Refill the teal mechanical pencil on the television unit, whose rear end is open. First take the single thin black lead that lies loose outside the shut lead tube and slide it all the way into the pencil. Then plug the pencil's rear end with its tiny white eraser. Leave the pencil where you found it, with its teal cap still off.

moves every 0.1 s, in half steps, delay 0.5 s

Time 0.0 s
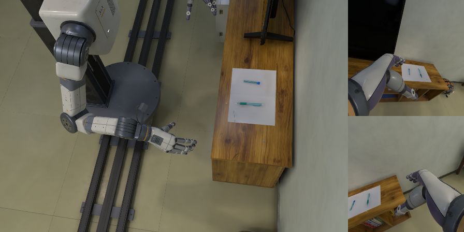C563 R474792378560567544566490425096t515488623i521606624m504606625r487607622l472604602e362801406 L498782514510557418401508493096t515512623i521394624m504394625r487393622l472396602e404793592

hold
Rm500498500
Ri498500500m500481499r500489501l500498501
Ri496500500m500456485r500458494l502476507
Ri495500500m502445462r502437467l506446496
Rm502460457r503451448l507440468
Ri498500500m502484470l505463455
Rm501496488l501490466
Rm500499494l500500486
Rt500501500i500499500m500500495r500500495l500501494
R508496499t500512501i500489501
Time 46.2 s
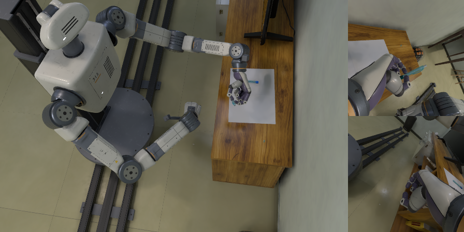C563 R476866433494600507513493599004t517533606i518561608m506543574r490541565l479539559e416817354 L526823424437535431424454546000t517465606i519445608m506455562r490457556l478458551e466815507

R500514500e502514498 Le506512500
R500518500e500518500 Le506512500
R500522500e500522500 Le506516500
R500524500e500526500 Le508518500
R500528500e500528500 Le508520500
R500530500e500532500 Le510522501
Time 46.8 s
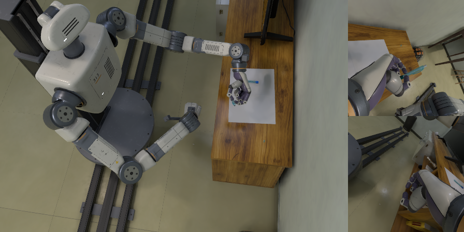C563 R476868433494600507513493599004t517533606i518561608m506543574r490541565l479539559e417819353 L526823424437535431424454546000t517465606i519445608m506455562r490457556l478458551e466817507

R500534500e500534500 Le510522501
R500536500e500538500 Le512524501
R500540500e500540500 Le512526499
R500542500e500542500 L500498500e514528499
R500542502e500542500 Le514526499
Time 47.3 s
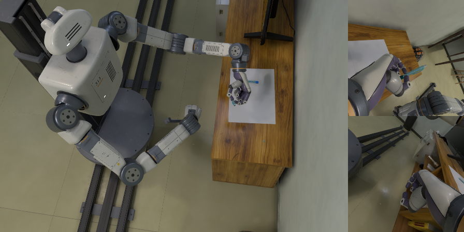C563 R476875433494600507513493599004t517533606i518561608m506543574r490541565l479539559e416826353 L526823424437535431424454546000t517465606i519445608m506455562r490457556l478458551e468822507

R500544500e500542500 Le514526499
R500546500e500542500 Le514526497
R500546500e500544502 Le514526497
R500546500e500544502 Le514524497
R500548500e498544502 Le514524497
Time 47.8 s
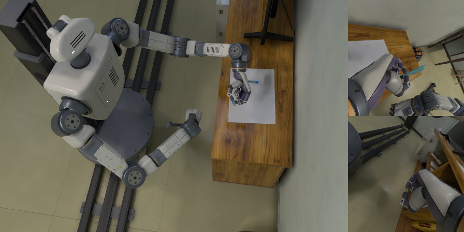C563 R476886433494600507513493599004t517533606i518561608m506543574r490541565l479539559e416836353 L526823424437535431424454546000t517465606i519445608m506455562r490457556l478458551e471829507

R500548500e500544502 Le514524497
R500544500e500544500 Le514524495
R500542500e500544500 Le514524495
R500542500e500542500 Le514522495
R500542500e500542500 L500500500e514520495
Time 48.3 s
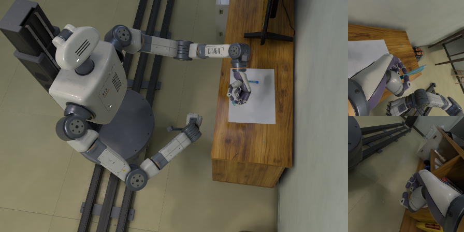C563 R476898433494600507513493599004t517533606i518561608m506543574r490541565l479539559e416847354 L526823424437535431424454546000t517465606i519445608m506455562r490457556l478458551e474835507

R500542500e500542500 Le514520495
R500542500e500542500 Le514520495
R500540500e500542500 Le514520493
R500538500e500542498 Le514520493
R500536500e502540498 Le512520493
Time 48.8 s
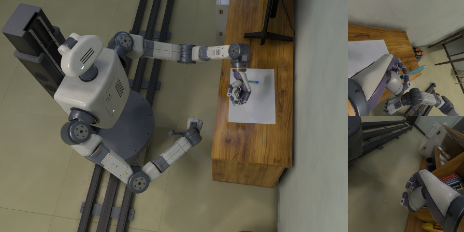C563 R476909433494600507513493599004t517533606i518561608m506543574r490541565l479539559e416859354 L526823424437535431424454546000t517465606i519445608m506455562r490457556l478458551e478841506

R500534500e502538496 L500500500e512518493
R500530500e502536498 Le510516493
R500526500e500530500 Le508512495
R500522500e500524500 L500500500e506508496
R500520500e500520500 Le506508498
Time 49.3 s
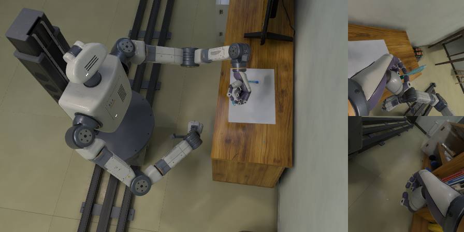C563 R476920433494600507513493599004t517533606i518561608m506543574r490541565l479539559e416870353 L526823424437535431424454546000t517465606i519445608m506455562r490457556l478458551e481847504

R500518500e500516500
R500514500e500512500
R500510500e500508500 L500502500
R500506500e500506500
hold
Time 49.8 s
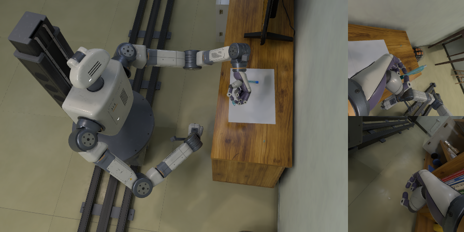C563 R476926433494600507513493599004t517533606i518561608m506543574r490541565l479539559e417877353 L526823424437535431424454546000t517465606i519445608m506455562r490457556l478458551e484850503

hold
hold
R500520502
R500544504
R500566506
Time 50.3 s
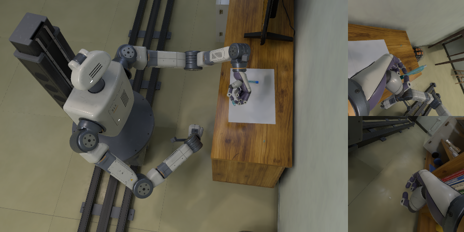C563 R476928433494600507513493599004t517533606i518561608m506543574r490541565l479539559e417879353 L526823425437535431424454546000t517465606i519445608m506455562r490457556l478458551e484851503

R502576506500502500500
R502580506
R502580506
R500576506
R500568506500502500500
R502552504
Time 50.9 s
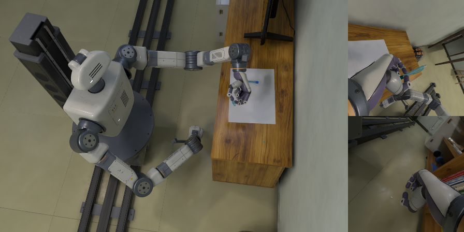C563 R476938434494600508513493599004t517533606i518561608m506543574r490541565l479539559e415882357 L526823424437535431424454546000t517465606i519445608m506455562r490457556l478458551e484851503

R502538502
R500520502
hold
hold
hold
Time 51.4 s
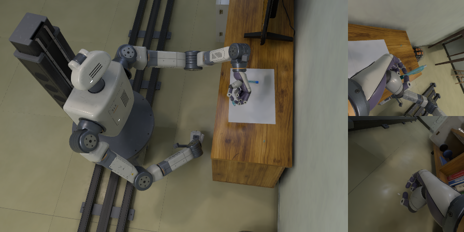C563 R476957436493599508515493599004t517533606i518561608m506543574r490541565l479539559e414887367 L526823425437535431424454546000t517465606i519445608m506455562r490457556l478458551e484851503

R502506500
R502512500
R502514502502502500500
R500514500
R500514500
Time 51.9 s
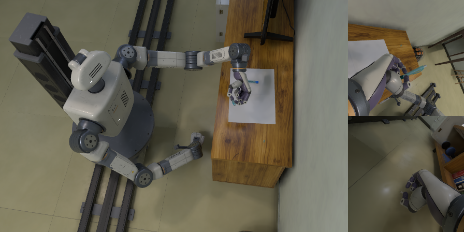C563 R476961436494600508515493599004t517533606i518561608m506543574r490541565l479539559e414887368 L526823425437535431424454546000t517465606i519445608m506455562r490457556l478458551e484851503

R500512500
R500506500
hold
hold
hold
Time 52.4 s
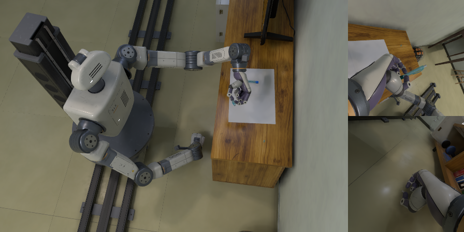C563 R477964436494599509516492598004t517533606i518561608m506543574r490541565l479539559e414888370 L526823425437535431424454546000t517465606i519445608m506455562r490457556l478458551e484851503

hold
R500502500
hold
R500502500
R500502500
hold
R500500502t500500501 Lt501494497
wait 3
Rt500501500
hold
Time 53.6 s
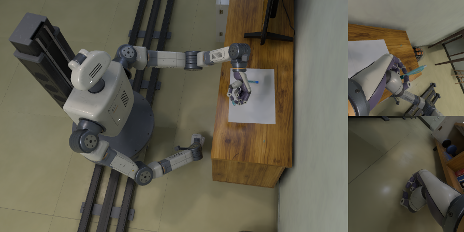C563 R477965436494599508516493598004t518533606i518561608m506543574r490541565l479539559e414888371 L526823425437535431424454546000t517465606i519445608m506455562r490457556l478458551e484851503

hold
hold
Rt500501500
R500504500
hold
Rt500501500
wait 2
R498502502
R498500502
R496500500
R496500498
hold
R498502500
Rt500499500
R500502500
